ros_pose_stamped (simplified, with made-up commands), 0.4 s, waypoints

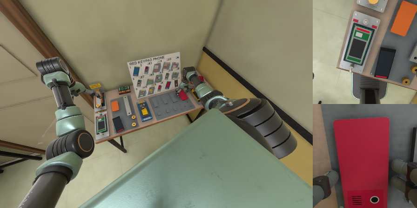R 479 -577 21, 0 0 -100, 26 97 0, 66, tips 0 -42 145, 12 41 147, -12 41 147. L 626 88 245, 0 0 -100, 0 -100 0, 126, tips 0 75 145, 12 -74 147, -12 -74 147. Base. Head -35 55. Camera 114 -43 735, 46 -32 -82, -57 -82 0
right_pose: {position: {x: 0.4793, y: -0.5768, z: 0.0215}, orientation: {x: -0.129, y: -0.992, z: 0.000, w: 0.002}}
right_gripper: {position: 0.0663}
right_thumb: {thumb_x: 0.0000, thumb_y: -0.0425, thumb_z: 0.1455}
right_index: {index_x: 0.0115, index_y: 0.0410, index_z: 0.1466}
right_middle: {middle_x: -0.0115, middle_y: 0.0410, middle_z: 0.1466}
left_pose: {position: {x: 0.6258, y: 0.0882, z: 0.2445}, orientation: {x: -1.000, y: -0.001, z: 0.001, w: 0.001}}
left_gripper: {position: 0.1261}
left_thumb: {thumb_x: 0.0000, thumb_y: 0.0751, thumb_z: 0.1454}
left_index: {index_x: 0.0115, index_y: -0.0741, index_z: 0.1465}
left_middle: {middle_x: -0.0115, middle_y: -0.0741, middle_z: 0.1465}
base: {forward: 0.0000, left: 0.0000, turn_left: 0.000}
head: {pan: -0.608, tilt: 0.966}

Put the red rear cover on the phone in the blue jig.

right_pose: {position: {x: 0.4786, y: -0.5771, z: 0.0206}, orientation: {x: -0.129, y: -0.992, z: 0.001, w: 0.002}}
right_gripper: {position: 0.0562}
right_thumb: {thumb_x: 0.0000, thumb_y: -0.0380, thumb_z: 0.1455}
right_index: {index_x: 0.0115, index_y: 0.0364, index_z: 0.1466}
right_middle: {middle_x: -0.0115, middle_y: 0.0365, middle_z: 0.1466}
left_pose: {position: {x: 0.6256, y: 0.0880, z: 0.2445}, orientation: {x: -1.000, y: 0.000, z: 0.001, w: 0.000}}
base: {forward: 0.0002, left: -0.0001, turn_left: 0.000}
head: {pan: -0.606, tilt: 0.965}
